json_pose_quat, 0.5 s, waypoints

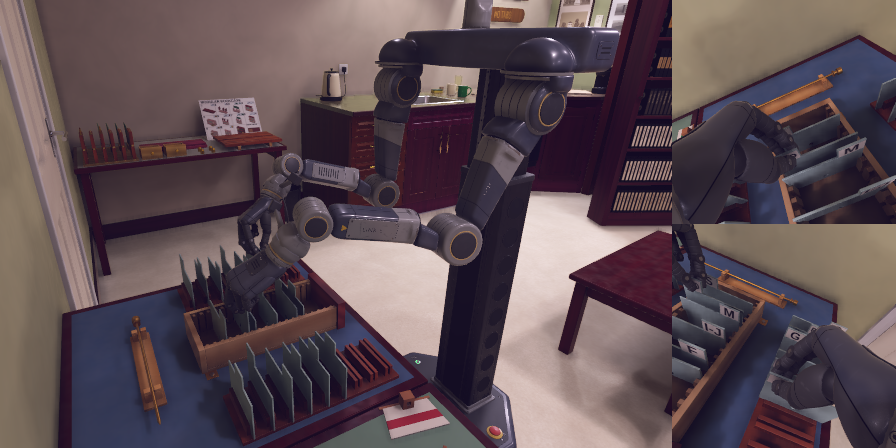R 525 -167 114, 6 34 -94, 100 -1 6, 0, tips 15 40 124, 24 53 126, 7 54 125, -9 40 58, -21 39 53. L 633 37 112, 3 -31 -95, -100 -1 -2, 0, tips 15 -41 125, 25 -53 126, 6 -54 126, -10 -43 56, -22 -42 51. Base. Camera 844 758 600, -47 -79 -39, -86 50 1
{"right": {"position": [0.525, -0.167, 0.114], "rotation": [0.102, -0.695, -0.697, -0.142], "gripper": 0.000, "thumb": [0.015, 0.040, 0.124], "index": [0.024, 0.053, 0.126], "middle": [0.007, 0.054, 0.125], "ring": [-0.009, 0.040, 0.058], "little": [-0.021, 0.039, 0.053]}, "left": {"position": [0.633, 0.037, 0.112], "rotation": [0.101, 0.700, -0.697, 0.119], "gripper": 0.000, "thumb": [0.015, -0.041, 0.125], "index": [0.025, -0.053, 0.126], "middle": [0.006, -0.054, 0.126], "ring": [-0.010, -0.043, 0.056], "little": [-0.022, -0.042, 0.051]}, "base": [0.000, 0.000, 0.000]}

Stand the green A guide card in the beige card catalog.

{"right": {"position": [0.525, -0.167, 0.142], "rotation": [0.103, -0.695, -0.697, -0.142], "thumb": [0.017, 0.055, 0.119], "index": [0.022, 0.044, 0.122], "middle": [0.006, 0.048, 0.122], "ring": [-0.010, 0.042, 0.056], "little": [-0.021, 0.040, 0.052]}, "left": {"position": [0.633, 0.037, 0.096], "rotation": [0.099, 0.700, -0.697, 0.119], "thumb": [0.018, -0.059, 0.118], "index": [0.022, -0.044, 0.122], "middle": [0.006, -0.046, 0.122], "ring": [-0.011, -0.042, 0.056]}, "base": [-0.001, 0.000, 0.000]}
